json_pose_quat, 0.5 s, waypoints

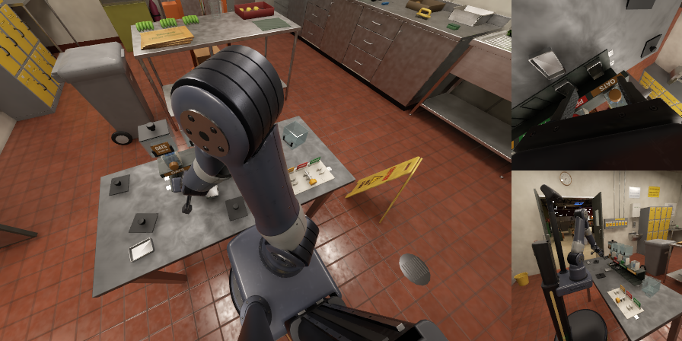R 421 242 163, 59 26 -76, 1 95 33, 76. Base. Head -24 56. Camera 5 126 751, 51 -22 -83, -40 -92 0
{"arm": {"position": [0.421, 0.242, 0.163], "rotation": [0.307, 0.056, 0.937, 0.155], "gripper": 0.076}, "base": [0.000, 0.000, 0.000], "head": [-0.411, 0.981]}

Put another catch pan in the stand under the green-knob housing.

{"arm": {"position": [0.412, 0.176, 0.073], "rotation": [0.343, 0.080, 0.936, -0.029]}, "head": [-0.410, 0.980]}
